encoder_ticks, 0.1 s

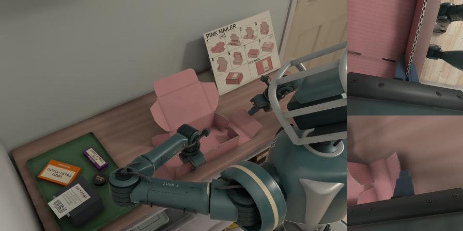R joints 102 67 -116 122 -111 51 70, 456 -241 54, 42 20 -88, -6 -97 -25, 0. L joints 84 48 -98 121 -99 68 -19, 380 119 21, 5 -22 -98, -100 4 -6, 3. Torso joints 372. Base. Camera -245 635 1021, 61 -41 -68, -56 -83 0
3213,2808,723,3439,784,2630,2841,0,3007,2589,928,3420,923,2825,1836,3,372,0,0,2048

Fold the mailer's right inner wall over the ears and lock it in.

3195,2808,729,3433,815,2546,2841,0,2987,2587,915,3405,915,2809,1821,0,373,0,0,2048
